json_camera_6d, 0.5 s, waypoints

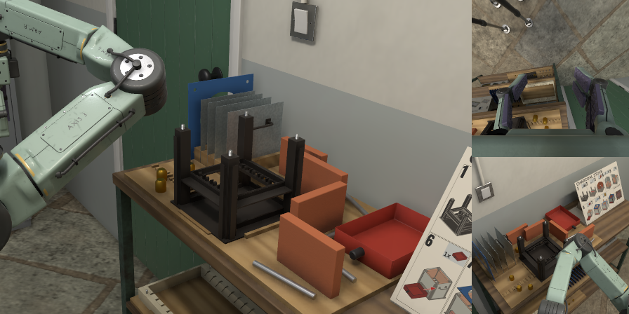R -497 -72 1151, -4 91 41, -46 -38 80, 83. Base. Camera 600, 4 -92 -39
{"arm": {"position": [-0.497, -0.072, 1.151], "rotation": [-0.886, 0.153, -0.439, -0.462, -0.379, 0.802], "gripper": 0.083}, "base": [0.000, 0.000, 0.000]}

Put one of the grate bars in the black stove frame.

{"arm": {"position": [-0.304, -0.064, 1.098], "rotation": [-0.995, -0.011, -0.095, -0.082, -0.419, 0.904], "gripper": 0.028}, "base": [0.000, 0.000, 0.000]}
